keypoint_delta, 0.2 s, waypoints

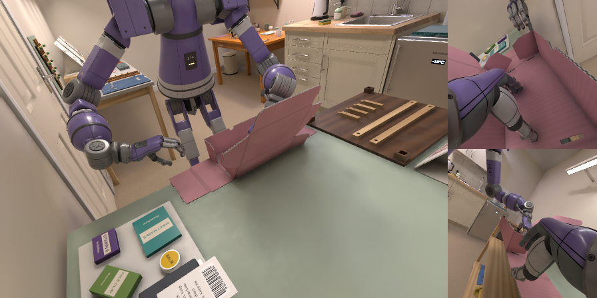R -228 420 614, 56 80 22, 78 -60 19, 47, tips 15 16 124, 21 78 125, 4 77 125, -12 79 121. L 64 465 669, 0 100 -1, 78 1 63, 90, tips 14 4 125, 21 -101 125, 5 -101 125, -12 -101 121. Base. Camera 1261, -8 56 83, 99 14 0

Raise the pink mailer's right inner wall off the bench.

R487520499515491510497490524t500500500i500500501m500499500r500500500 L502506501503499506497501499t501502500i500501500m499499500r500500500 B500500500
